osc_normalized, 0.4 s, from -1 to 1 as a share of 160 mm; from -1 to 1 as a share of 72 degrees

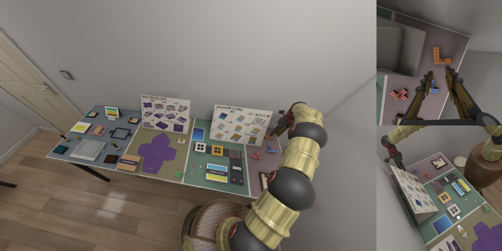R 734 -376 98, -1 0 -100, 33 -94 -1, 36. Base. Camera 56 199 926, 61 11 -79, 18 -98 0

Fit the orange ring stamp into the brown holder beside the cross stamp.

[0.147, -0.009, -0.125, 0.001, -0.004, 0.041, 0.46, 0.000, 0.000, 0.000]
